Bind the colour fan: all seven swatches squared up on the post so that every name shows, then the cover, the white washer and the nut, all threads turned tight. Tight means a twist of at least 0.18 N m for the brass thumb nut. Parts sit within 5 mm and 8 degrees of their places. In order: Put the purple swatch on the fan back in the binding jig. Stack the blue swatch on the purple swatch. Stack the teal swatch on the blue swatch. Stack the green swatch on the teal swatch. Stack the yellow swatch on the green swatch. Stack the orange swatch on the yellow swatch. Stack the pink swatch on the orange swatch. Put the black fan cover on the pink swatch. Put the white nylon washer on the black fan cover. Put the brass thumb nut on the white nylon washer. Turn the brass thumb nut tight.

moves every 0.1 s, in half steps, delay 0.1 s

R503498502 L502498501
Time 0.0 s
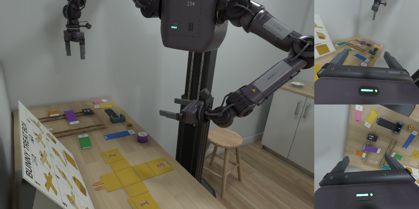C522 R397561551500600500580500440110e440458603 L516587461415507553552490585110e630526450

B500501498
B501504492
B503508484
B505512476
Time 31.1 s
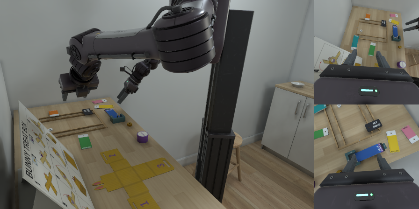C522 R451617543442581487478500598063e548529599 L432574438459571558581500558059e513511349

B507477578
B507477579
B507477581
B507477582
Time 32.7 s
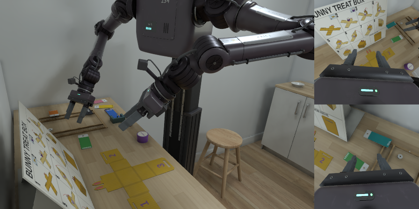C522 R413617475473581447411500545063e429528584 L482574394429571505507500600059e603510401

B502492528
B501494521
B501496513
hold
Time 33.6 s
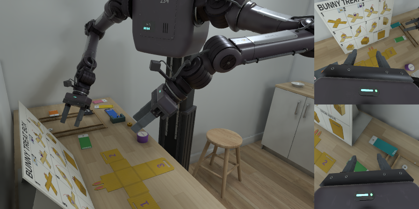C522 R413617467478581445407500537063e418528576 L488574392429571499498500600059e609510412

R487506494500484500500
R478508490500476500500
R473508489500470500500
R472508488500466500500
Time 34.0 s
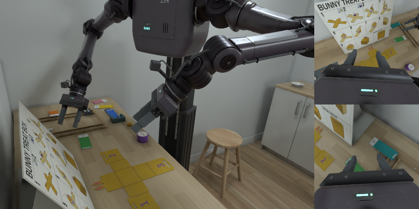C522 R410618466484581443404500527063e415527575 L488574392429571499498500600059e609511411

R472510488498466499500
R472512488497466501500
R473512489500466500500
R472512488500466500500
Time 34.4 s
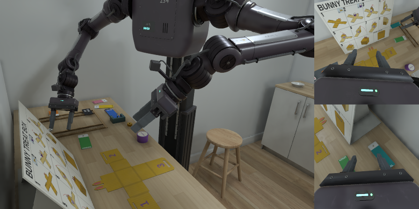C522 R403621463499580440400500501063e411527570 L488574392429571499498500600059e609510412

R471514490500466500500
R471516490500466500500
R472516488500466500500
R472520491500468500500
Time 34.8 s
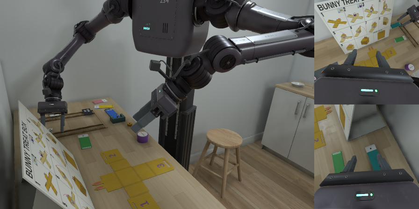C522 R396624460515580442403500475063e408531563 L488574392429571499498500600059e609510412

R477524491500470500500
R483528493500476500500
R488526497500484500500
R496516499
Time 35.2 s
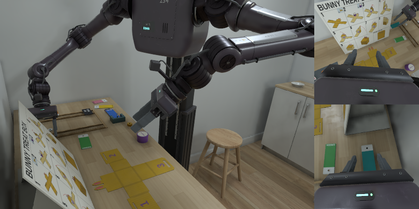C522 R391630458528580447411500454063e405537551 L488574392429571499498500600059e609510412

R502504501
hold
hold
hold
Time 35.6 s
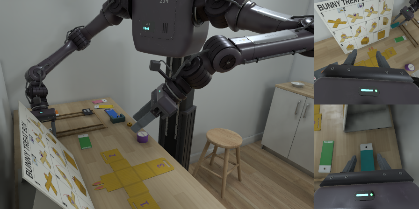C522 R390632458529580448413500451063e405538548 L488574392429571499498500600059e609510412

hold
hold
hold
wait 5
R503512499497500501500
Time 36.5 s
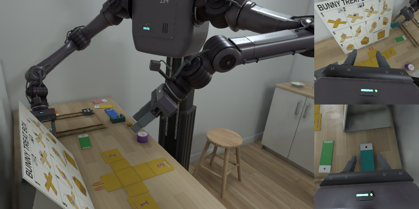C522 R390632458529580448412500452063e405538549 L488574392429571499498500600059e609510412

R505522496e499506484
R506522495e495502482
R502512497e496502485
R503506499e500502493
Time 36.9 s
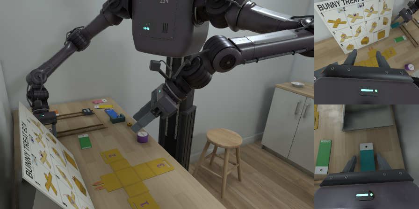C522 R391636457529579447413500452063e405539546 L488574392429571499498500600059e609510412

hold
hold
hold
R502500501500500500469
hold
